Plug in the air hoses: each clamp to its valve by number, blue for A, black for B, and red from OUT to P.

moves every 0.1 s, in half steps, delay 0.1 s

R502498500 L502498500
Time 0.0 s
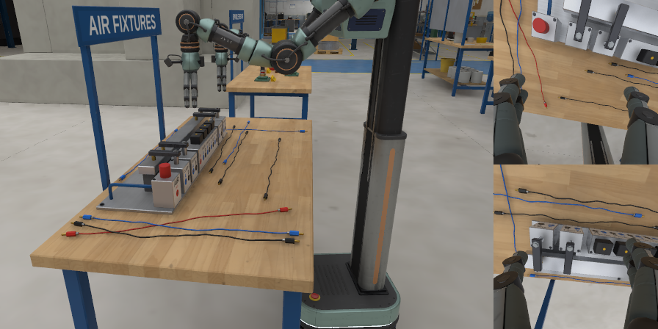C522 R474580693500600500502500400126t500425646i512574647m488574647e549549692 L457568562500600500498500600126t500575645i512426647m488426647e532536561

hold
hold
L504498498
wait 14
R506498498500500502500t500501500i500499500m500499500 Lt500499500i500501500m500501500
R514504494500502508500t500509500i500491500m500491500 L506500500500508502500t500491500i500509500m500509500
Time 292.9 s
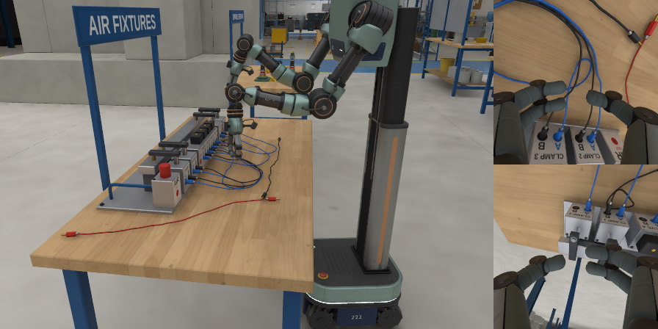C522 R482589714465591521493520402023t500479630i512519631m488520631e569581701 L491628581501598479524479405023t500521630i512481631m488481630e570581594

R575546523476550511500 L540510453510452508500
R568544510476550507500 L540510455510452508500
R564546498476550501500 L540510453510452506500
R562546490476550497500 L540508453510452506500
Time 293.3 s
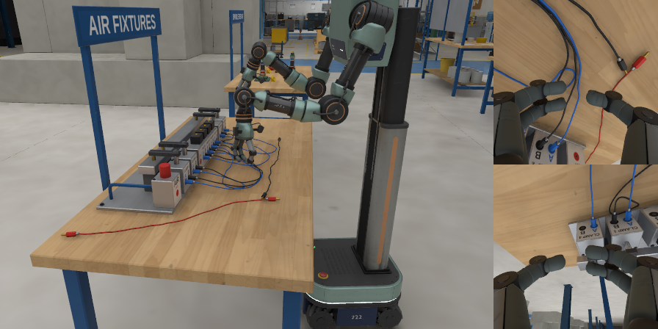C522 R497599719464591519459502409023t500479630i512519631m488520631e585588710 L499630572500599486554488417023t500521630i512481631m488481630e578584583

R559542484478548495500 L538508455508452506500
R557542480480546495500 L538510457508452504500
R559544480480548493500 L540508455510452504500
R557544480480546491500 L538506457510456504500
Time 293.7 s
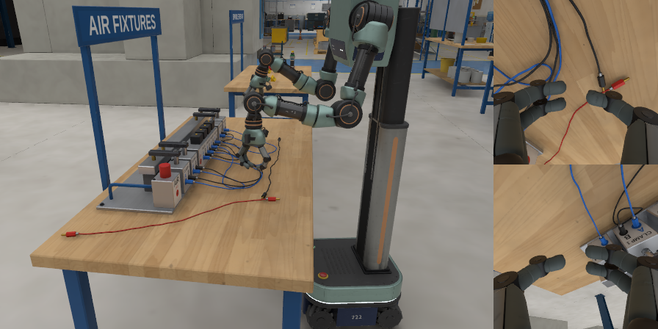C522 R509608716472595515430491429023t500479630i512519631m488520631e596590709 L507632563501600492580495440023t500521630i512481631m488481630e586584570

R557544480482546491500 L535506461508460502500
R557544482484546491500 L529506469506466502500
R557544482484546491500 L521504477504474500500
R559544482486548491500 L513502486504484500500
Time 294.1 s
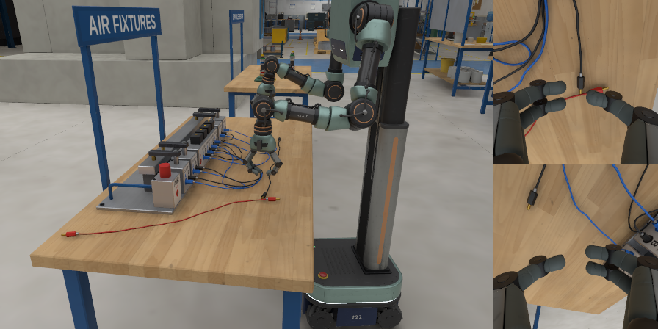C522 R521618712483598510410488458023t500479630i512519631m488520631e605590707 L514634555500600498594500465023t500521630i512481631m488481630e593582558

R557544482488548488500 L508500494502492500500
R557544482488548488500
R553542484490544488500
R549538484492540490500
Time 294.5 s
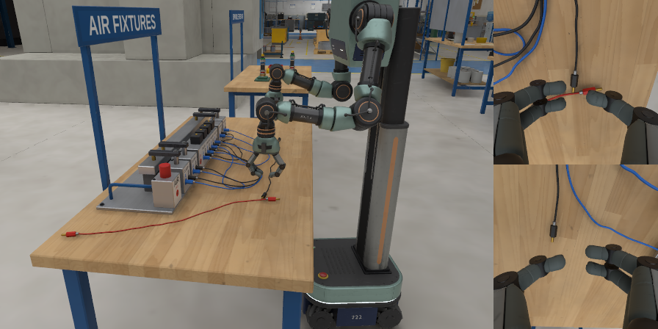C522 R533627708493600504401493492023t500479630i512519631m488520631e614590705 L516634553500600500596500473023t500521630i512481631m488481630e595581555

R538528489494532492500
R528518491496522494500
R514508498498510496500
hold
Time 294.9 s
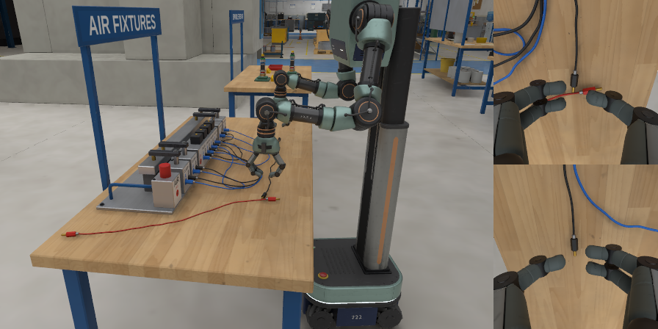C522 R542634705499600501401499515023t500479630i512519631m488520631e620589703 L516634553500600500596500473023t500521630i512481631m488481630e595581555

hold
hold
L500508498500502500500
L498524494500504500500
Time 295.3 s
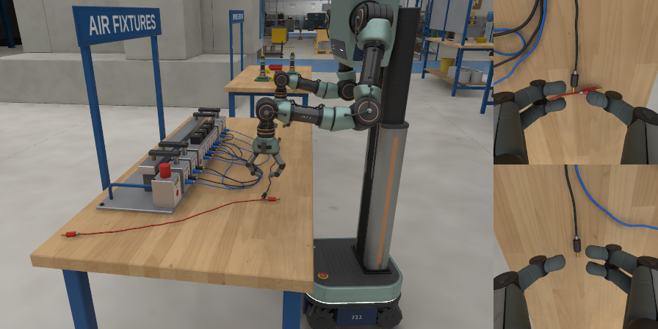C522 R542634705500600500401500516023t500479630i512519631m488520631e620589704 L516634553500600500596500473023t500521630i512481631m488481630e595581555

L496542492500506502500
L496554492500506502500
L496554494500504500500
L496548498
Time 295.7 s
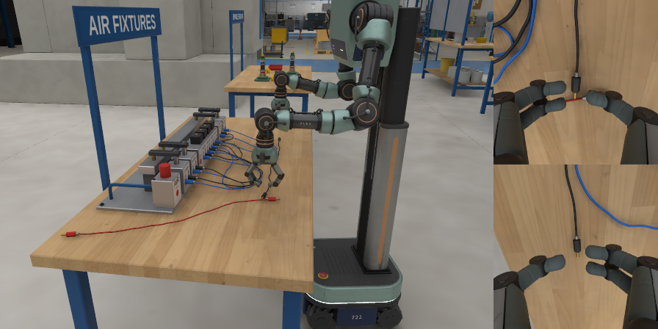C522 R542634705500600500401500516023t500479630i512519631m488520631e620589704 L515644551500600500595500469023t500521630i512481631m488481630e594582557

L492530504
L486516506
L476506509
L472500511
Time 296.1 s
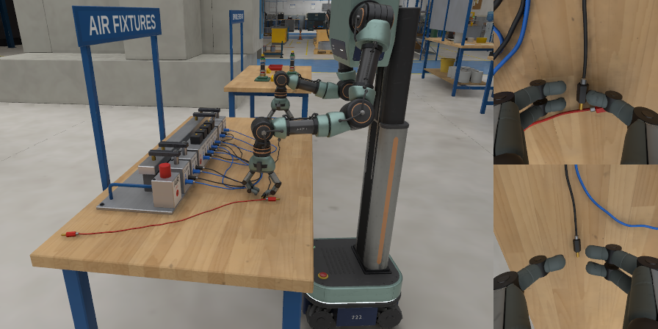C522 R542634705500600500401500516023t500479630i512519631m488520631e620589704 L512650551500600500595500469023t500521630i512481631m488481630e591583560

L474496511
L480496509
L492492510
L502486508
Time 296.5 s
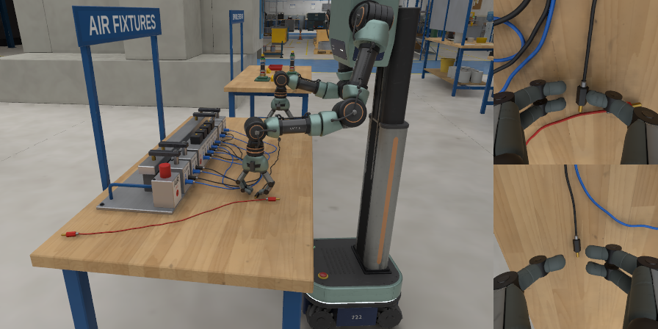C522 R542634705500600500401500516023t500479630i512519631m488520631e620589704 L507650553500600500595500469023t500521630i512481631m488481630e585582563

L510486506
L512488506
L510492504
hold
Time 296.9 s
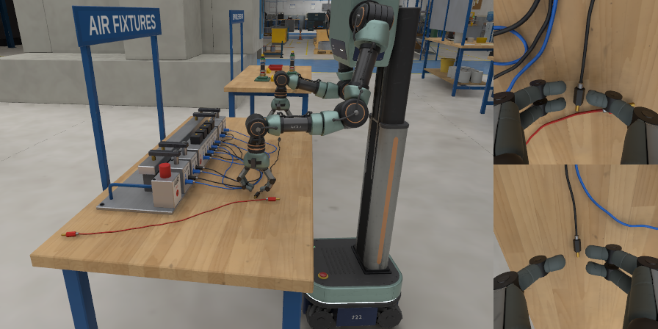C522 R542634705500600500401500516023t500479630i512519631m488520631e620589704 L508648555500600500595500469023t500521630i512481631m488481630e587583563

hold
hold
R502508502 L502500500500502500500
R502520502500502500500 L502502500500504500500
R500538504500504500500 L502504498500506502500
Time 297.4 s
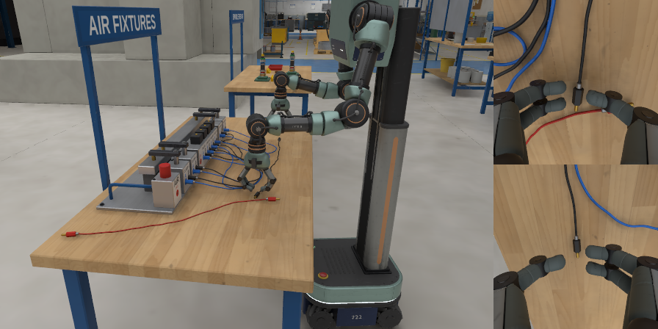C522 R542635705500600500401500516023t500479630i512519631m488520631e620589704 L509648555500600500595500468023t500521630i512481631m488481630e587583563

R498550504 L504506498500508502500
R498554504498502502500 L506510498498506500500
R500552504 L504510500
R502542504500502500500 L502510500500502500500
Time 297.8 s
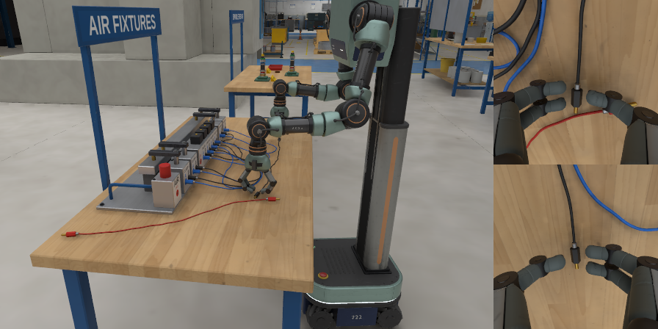C522 R541646705500600500402500519023t500479630i512519631m488520631e621589706 L509650554500600500593500464023t500521630i512481631m488481630e588583563

R502532502 L502506500
R502518500 L502504500
R502510500 L502504500
hold
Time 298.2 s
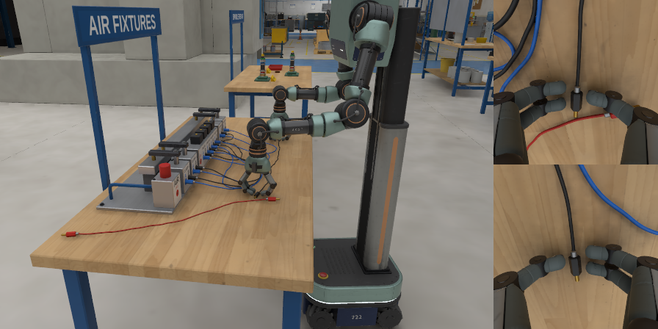C522 R541652706500600500402500519023t500479630i512519631m488520631e621589706 L509652554500600500593500463023t500521630i512481631m488481630e588583563

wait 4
R500500500
hold
hold
R502498500
hold
Rt500506500i500496500m500495500 Lt500495500i500504500m500504501
Ri500495500 Lt500494500i500505500
